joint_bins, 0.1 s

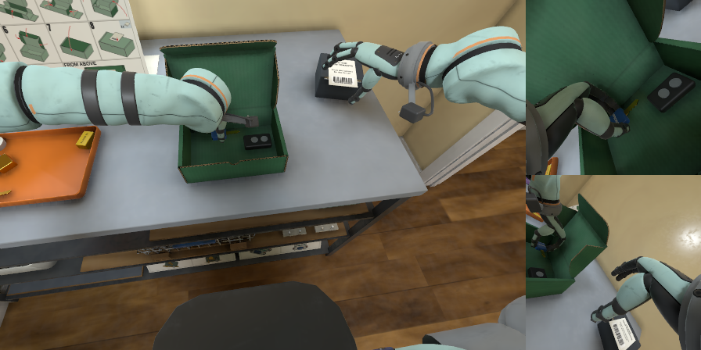R joints 40 85 -24 125 77 -38 35, 516 -221 1010, 37 27 -89, 72 52 46, 70, tips 12 -2 105, 18 81 106, 3 80 106. L joints 95 40 -85 105 77 -92 122, 533 26 882, 0 0 -100, -100 -1 0, 25, tips 14 -17 105, 17 -54 106, 4 -54 105. Torso joints 200. Base. Head -8 50. Camera 160 -12 1304, 49 -9 -86, -14 -99 2

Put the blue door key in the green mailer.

128 128 128 128 128 128 128 221 128 128 128 128 128 128 128 128 128 123 125 126 124 121 131 128 32 128 128 128 128 128 128 128 128 128 128 128 128 128 128 128
